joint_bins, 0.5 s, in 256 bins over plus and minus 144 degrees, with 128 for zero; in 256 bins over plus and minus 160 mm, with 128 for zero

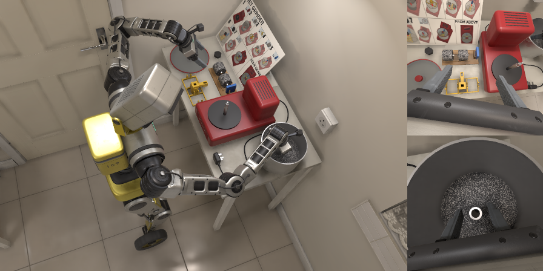R joints 65 18 -53 55 -135 75 24, 662 -178 84, 40 3 -91, 7 -100 0, 50. L joints 68 73 -41 128 -100 84 33, 436 268 304, 59 -18 -79, -29 -96 0, 89. Torso joints 470. Base. Camera -37 -620 1491, 24 39 -89, 92 -39 7

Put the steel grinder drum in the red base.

127 127 127 125 128 125 127 115 128 128 128 128 128 128 128 206 128 128 128 128
